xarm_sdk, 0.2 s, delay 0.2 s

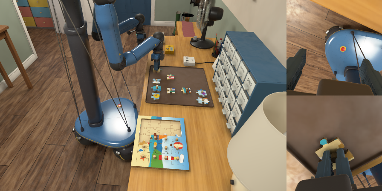R 376 -30 26, 0 0 -100, -61 -79 0, 11. L 290 250 53, 0 0 -100, 0 -100 0, 94. Base. Camera 131 -1174 750, 10 76 -64, 99 -13 0
right.set_servo_cartesian([376.2, -30.0, 26.1, -180.0, -0.1, -37.6])
right.set_gripper_position(98)
left.set_servo_cartesian([289.9, 250.4, 52.6, 179.9, -0.1, 0.0])
left.set_gripper_position(850)
base.move(0.0, 0.0, 0.0)

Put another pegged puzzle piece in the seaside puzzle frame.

right.set_servo_cartesian([376.2, -36.0, 51.3, -180.0, -0.1, -37.6])
right.set_gripper_position(0)
left.set_servo_cartesian([289.9, 250.3, 52.6, 179.9, -0.1, 0.0])
